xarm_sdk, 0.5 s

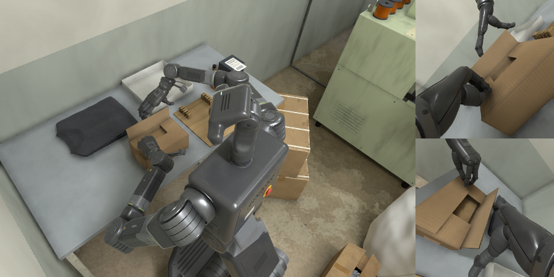R 565 -210 949, 1 1 -100, 16 99 1, 96, tips 15 -37 106, 18 131 106, 4 130 109, -13 131 105, -30 124 84. L 469 -42 917, 47 -7 -88, -80 38 -45, 0, tips 15 -47 122, 24 -50 125, 5 -49 125, -10 -43 56, -22 -42 51. Base. Camera -232 467 2049, 37 -51 -78, -77 -63 5
right.set_servo_cartesian([565.1, -209.7, 949.1, 179.6, 0.3, 170.6])
right.set_gripper_position(850)
right.move_thumb(14.8, -36.5, 106.3)
right.move_index(17.5, 130.9, 105.7)
right.move_middle(4.1, 130.1, 108.5)
right.move_ring(-12.7, 131.1, 104.7)
right.move_little(-30.4, 124.3, 84.3)
left.set_servo_cartesian([469.3, -42.4, 917.3, -152.7, 7.1, -111.9])
left.set_gripper_position(0)
left.move_thumb(14.7, -46.6, 121.5)
left.move_index(24.4, -50.0, 125.4)
left.move_middle(4.8, -49.5, 124.7)
left.move_ring(-9.8, -43.3, 56.3)
left.move_little(-22.0, -41.5, 50.9)
base.move(0.0, 0.0, 0.0)

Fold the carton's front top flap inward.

right.set_servo_cartesian([504.7, -200.5, 907.5, 179.8, 0.0, 171.1])
right.move_thumb(14.7, -36.6, 106.3)
right.move_index(23.3, 128.6, 108.1)
right.move_middle(4.2, 130.3, 108.5)
right.move_ring(-12.8, 131.2, 104.6)
right.move_little(-30.7, 124.7, 83.6)
left.set_servo_cartesian([469.1, -42.2, 914.1, -152.8, 7.2, -111.9])
left.move_thumb(16.7, -54.5, 119.5)
left.move_index(21.4, -42.9, 122.4)
left.move_middle(5.1, -44.0, 122.1)
left.move_ring(-9.9, -43.0, 56.6)
left.move_little(-21.8, -41.5, 50.8)
base.move(-0.1, 0.0, 0.0)
